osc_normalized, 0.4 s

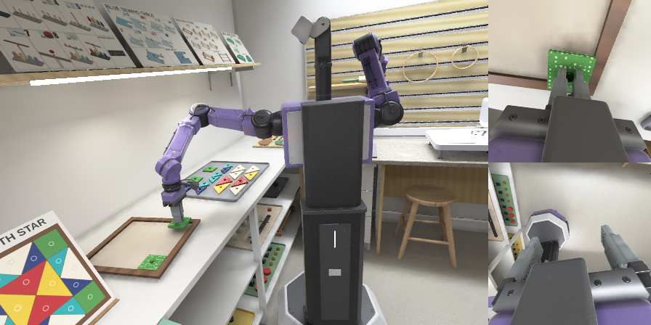R 474 -346 323, 0 0 -100, 0 -100 0, 94. L -185 588 55, 0 0 -100, 99 -15 0, 12. Base. Camera -1068 180 564, 94 14 -32, 11 -99 -11

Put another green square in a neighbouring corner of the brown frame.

[0.000, 0.000, 0.000, 0.000, 0.000, 0.000, -1.00, 0.009, 0.007, -0.093, 0.000, 0.000, 0.014, 1.00, 0.000, 0.000, 0.000]
